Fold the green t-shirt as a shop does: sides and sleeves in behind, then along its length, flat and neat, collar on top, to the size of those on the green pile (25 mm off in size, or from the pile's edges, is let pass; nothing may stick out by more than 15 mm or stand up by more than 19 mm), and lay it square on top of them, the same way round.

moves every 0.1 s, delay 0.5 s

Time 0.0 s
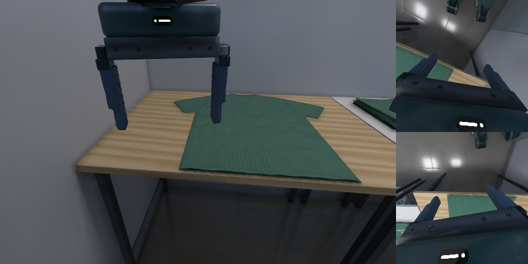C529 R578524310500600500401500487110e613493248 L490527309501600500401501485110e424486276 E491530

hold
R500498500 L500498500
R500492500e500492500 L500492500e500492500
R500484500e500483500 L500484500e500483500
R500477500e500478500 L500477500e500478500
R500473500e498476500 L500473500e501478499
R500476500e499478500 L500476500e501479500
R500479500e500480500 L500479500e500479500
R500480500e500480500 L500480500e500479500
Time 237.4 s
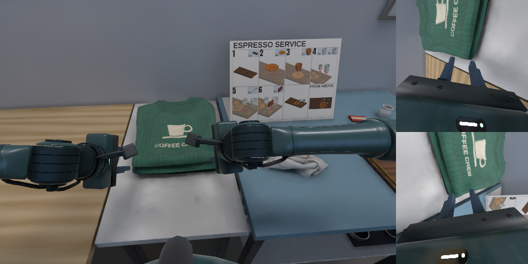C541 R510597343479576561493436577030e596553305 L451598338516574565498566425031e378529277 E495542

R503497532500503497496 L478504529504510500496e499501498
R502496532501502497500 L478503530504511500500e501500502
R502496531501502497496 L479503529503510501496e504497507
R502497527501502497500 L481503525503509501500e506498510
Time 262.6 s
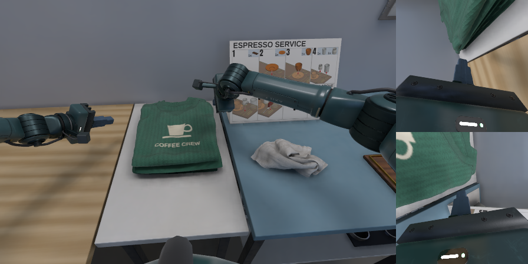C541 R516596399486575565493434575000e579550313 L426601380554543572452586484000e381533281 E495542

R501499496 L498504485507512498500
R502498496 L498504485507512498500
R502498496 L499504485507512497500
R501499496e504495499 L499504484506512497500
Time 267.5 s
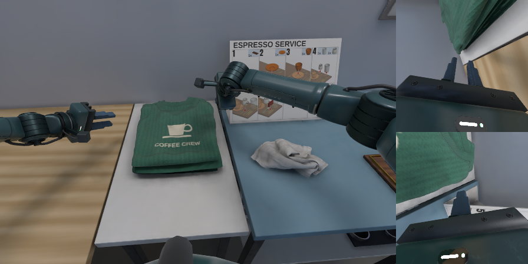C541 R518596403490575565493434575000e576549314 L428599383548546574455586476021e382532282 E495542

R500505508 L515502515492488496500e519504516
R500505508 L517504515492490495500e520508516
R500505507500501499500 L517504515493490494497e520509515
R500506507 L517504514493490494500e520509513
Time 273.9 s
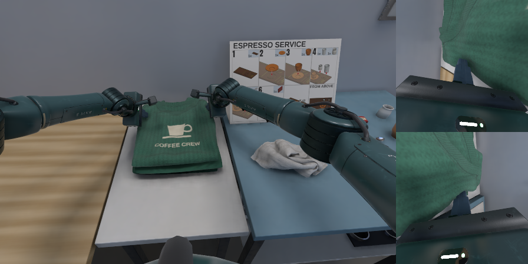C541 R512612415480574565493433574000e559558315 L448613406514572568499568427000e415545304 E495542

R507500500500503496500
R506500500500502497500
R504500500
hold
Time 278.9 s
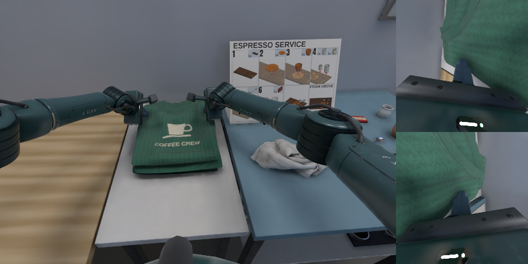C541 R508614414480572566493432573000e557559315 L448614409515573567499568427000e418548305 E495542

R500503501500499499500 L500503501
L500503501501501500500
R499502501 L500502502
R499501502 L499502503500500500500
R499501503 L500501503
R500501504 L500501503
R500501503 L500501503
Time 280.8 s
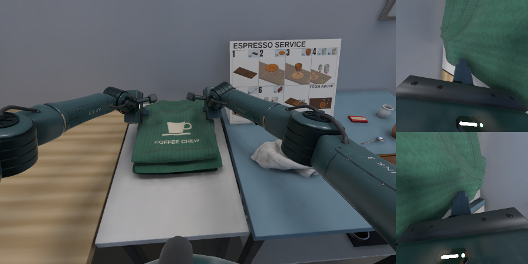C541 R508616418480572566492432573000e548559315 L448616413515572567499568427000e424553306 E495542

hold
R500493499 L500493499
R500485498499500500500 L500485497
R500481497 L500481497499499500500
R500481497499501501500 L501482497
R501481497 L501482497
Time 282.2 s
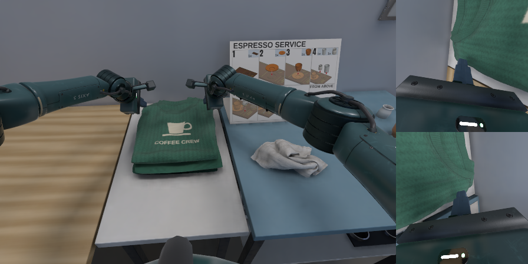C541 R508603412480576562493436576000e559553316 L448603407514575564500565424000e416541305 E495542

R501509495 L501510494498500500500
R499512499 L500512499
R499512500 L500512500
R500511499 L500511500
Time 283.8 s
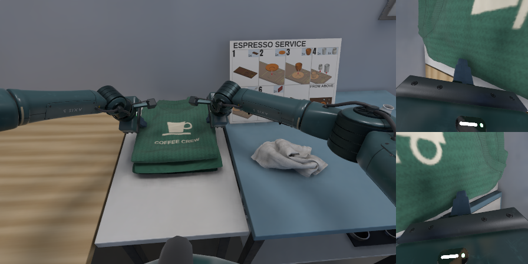C541 R511614397481583552492445583000e571557314 L450615392515583554499555416000e408539302 E495542

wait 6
R499501502 L500501502
R499501503 L500501503
R499501503 L500501503
R500500503 L500500503
R499500503 L500500504
R499501504 L500501504
R499501504 L500501503
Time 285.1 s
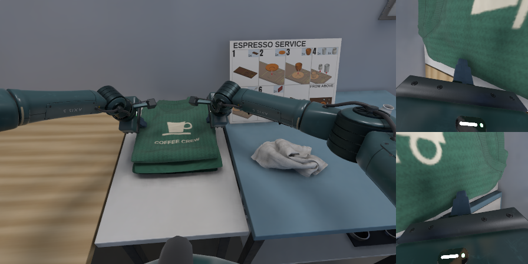C541 R511615398481583552492445583000e570557314 L449615392514583554499554416000e408539302 E495542

R499500503 L501500503
R499500503 L500500504
R499501503 L500501504
R499501503 L500501503
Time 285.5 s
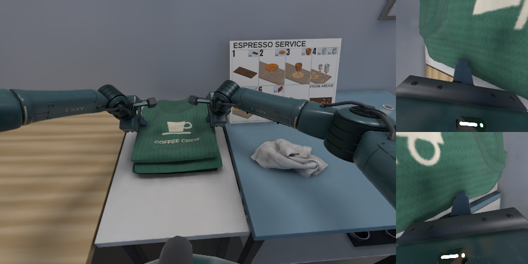C541 R510615399481583552492446584000e569557315 L449614394514583554499554416000e409540303 E495542

R500501503 L500500503
R500500503500500499500 L500500503
R499500503 L500500503
hold
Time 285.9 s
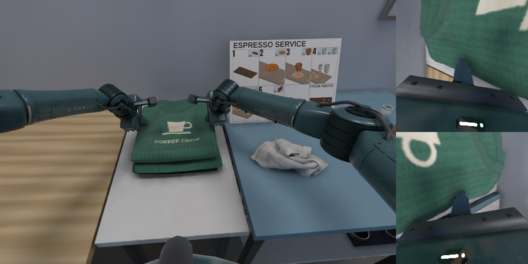C541 R510615400481583552492446584000e567557315 L450615395514583554499554416000e411541303 E495542

L500501501
hold
hold
L500500500
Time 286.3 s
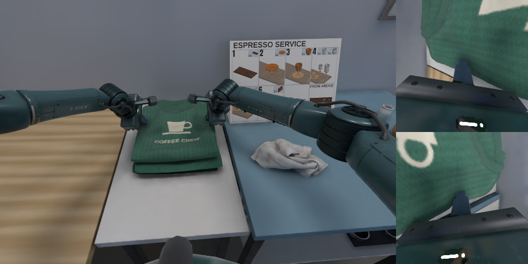C541 R510615402481583552492446584000e566557315 L450615396514583554499554416000e412541304 E495542

hold
hold
hold
hold
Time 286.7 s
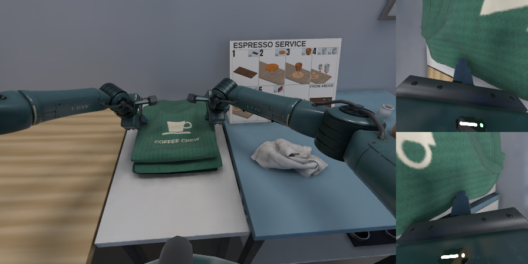C541 R510615402481583552492446584000e565557315 L450615397514583554499554416000e412542304 E495542

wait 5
R500501500
L500501501
hold
R500501500 L501502500
hold
R500501501 L501501500500500501500
L500501502
R499501502500499501500 L500501503
R499501503 L500501503
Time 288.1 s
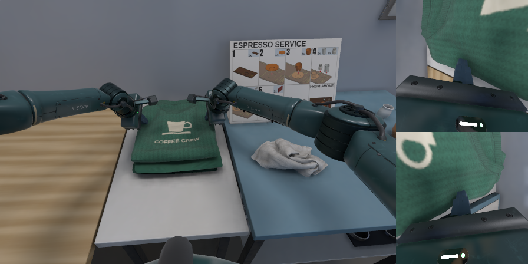C541 R510615402481583552492446584000e565557315 L450615397514583554499554416000e412542304 E495542

R500501503500500500500 L500501503
R500501503 L500501503
R500501503 L500501503
R499500503 L500501503
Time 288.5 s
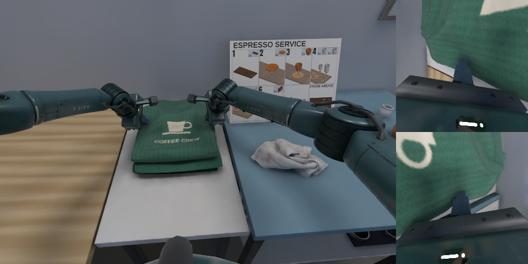C541 R509615402481583552492445583000e565557315 L450615397514583554499554416000e413542304 E495542

R499501503 L500501503
R500501503 L500501503
R500501503 L500501503
R500501504 L500501503
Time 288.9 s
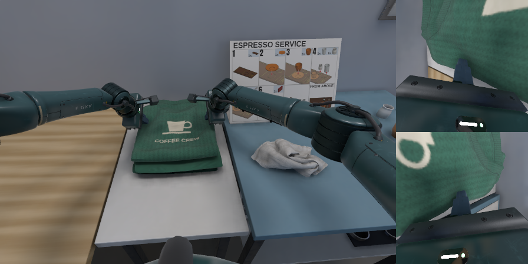C541 R509616403481583552492446583000e563557315 L450615398514583554499554416000e414543304 E495542

L501501503
R499501502 L500501503
hold
hold
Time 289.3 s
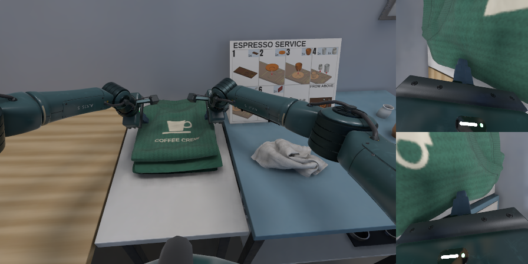C541 R509616404481583552492446583000e562557315 L450616399514583554499554416000e415544305 E495542

R500500500
hold
hold
hold
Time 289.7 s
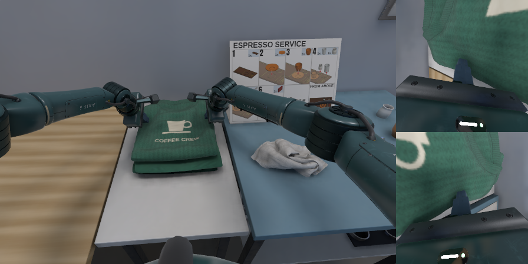C541 R509616406481583552492445583000e560557315 L450616400514583554499554416000e416545305 E495542

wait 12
R500499500 L501499500
R500493500 L501493499
R500487499 L500487499
R499484498 L500484498
R500483498 L500483498500501499500
R500482499 L500483498
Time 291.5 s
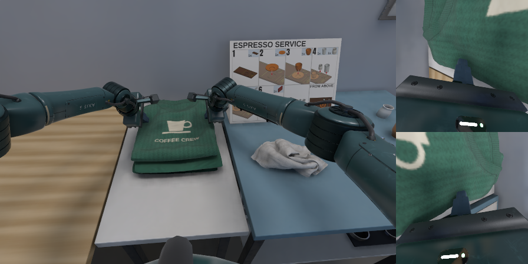C541 R509616405481583552492445583000e561557315 L450616400514583554499554416000e416545305 E495542

R499484497500501500510 L501483497501500499510
R496487487500500501508 L504486488501499499508
R495489478501499502509 L505489479502498499511
R494490474502499502500 L506490475502497499500
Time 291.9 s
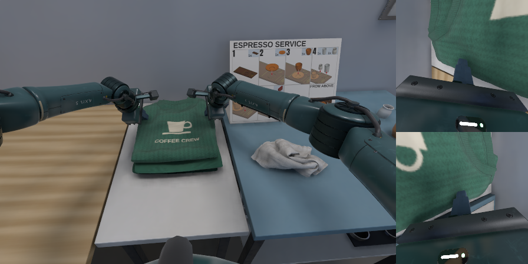C541 R509611405481583552492445583000e563555316 L450611400514583554499554416000e415541305 E495542

R493491473502500502505 L507491474502497498508
R492492473502499502500 L507492474502497498500
R493492473502499502506 L507492474502497498506e487484490
R498495472502500501500 L505494473502498499500e487487490
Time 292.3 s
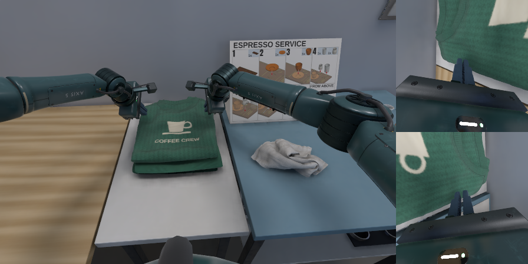C542 R508603401480583553492445583007e569551315 L451604396515582555500555417006e408534302 E495542

R501498471502500501506 L504498471503500500506e485493489
R502500471502500501500 L503501471503500500500e485497489
R503501471503500500506 L503501471502500500506
R503501471503500500500 L503500471502500500500
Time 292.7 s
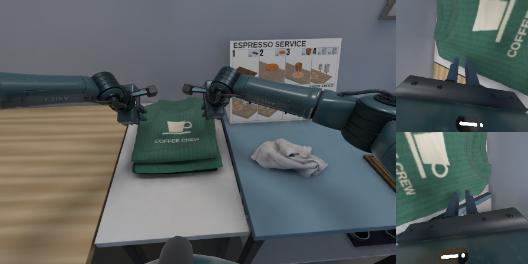C541 R505600390477580555493442581016e576551314 L454600386514580558505558419016e403528299 E495542

R503500471502500501506 L503499471503500500506
R503500471502500500500 L503500471
R503500471503500500506 L503500471502500500506
R503500472503500500500 L503501471503500500500e491503492
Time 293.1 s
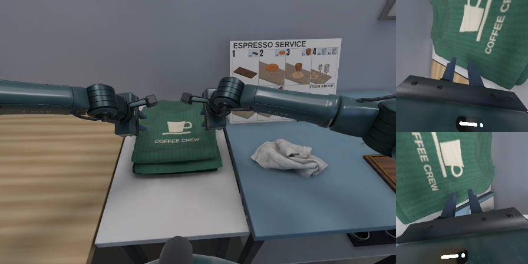C541 R505598378476578558494439579028e584551311 L455599374514577562506562422029e397525294 E495542

R503501473502500500500 L503502472503500500500
R502506478501500500500 L503505478
R501511485501499500500 L502510485501500500500
R501513489501500500500 L501513489
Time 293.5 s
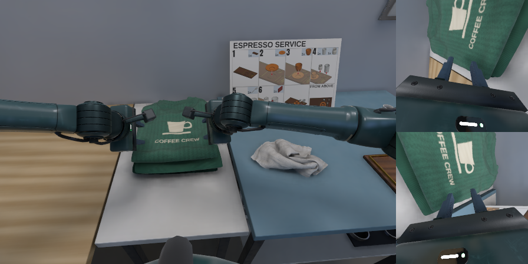C541 R506598365476575561494436577040e590553308 L457598361514575565506565424041e390526289 E495542

R501513489501500500500 L501513490501500500500
R501511493 L501511494
R501510499 L500510499
R500509502 L500510501
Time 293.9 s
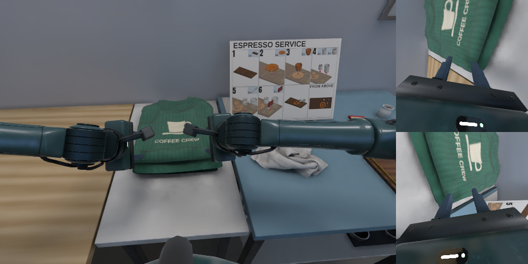C541 R507600352476573564494433574046e594556305 L458600348514572568506568427047e386529286 E495542

R499509502 L500509502
R499509501 L500509501
R500509501 L500508501
R500505501 L499505501
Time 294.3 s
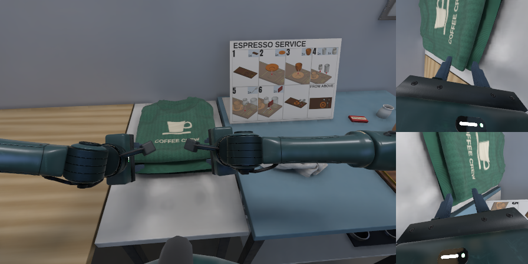C541 R508605349476572565494432573046e595558304 L458605345514571569506569428047e386533286 E495542

hold
R500500500
L500500500
hold
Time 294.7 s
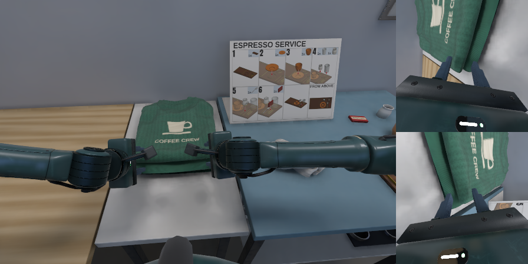C541 R508609349476572565494432573046e594560303 L458609345514571569506569427047e386536287 E495542

R500500503 L500500503
R499500505501500500500 L500500505
R499500506 L500500506501500501500e503498503
R499500506501500501500 L499500506e505497504
R499500506 L499500506
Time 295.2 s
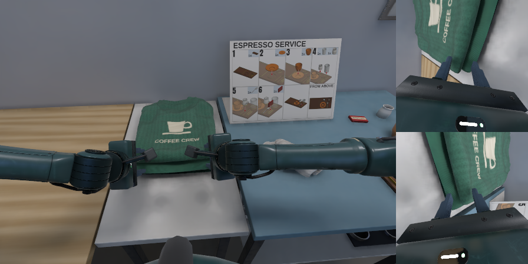C541 R508610350476572565494432573046e594561303 L458610346514571569506569427047e386536287 E495542

R499500505501500500500 L500500506
R499500506 L500500505
R500500506501500500500 L499500506501499500500
R500500506 L499500506
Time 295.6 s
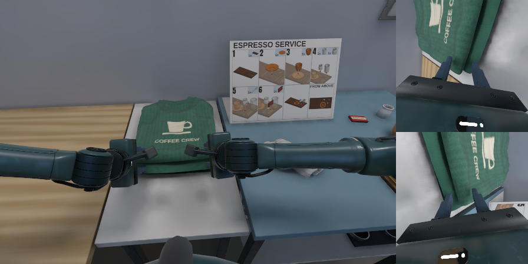C541 R507610351476572565494432573046e594561303 L458610347514571569506569428047e387536288 E495542

R500501506501500500500 L499501506
R499500506 L499500506
R499500505501500500500 L500500505501500500500
L500500503
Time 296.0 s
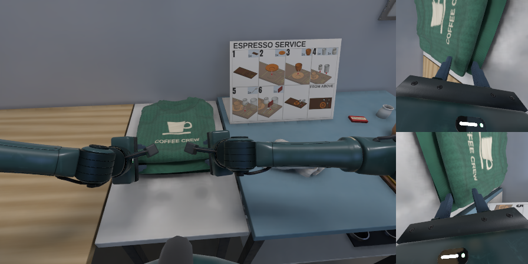C541 R507610354475571566494431572046e593561304 L458610350514571569505569428047e388536289 E495542

R500500501
hold
hold
hold
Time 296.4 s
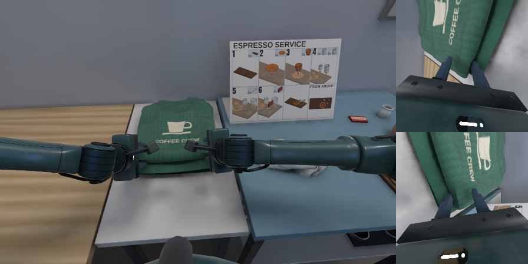C541 R507611357475570567494430571046e593561304 L457611353513570570506570429047e389536289 E495542

R500501500500500500493 L500501500500500500492
R500502501500500500486 L500501501500500500485
R500502501 L500501501
R500502501500500500490 L500501501500500500489
L500501501
R500502501500500500490 L500502501500500500490
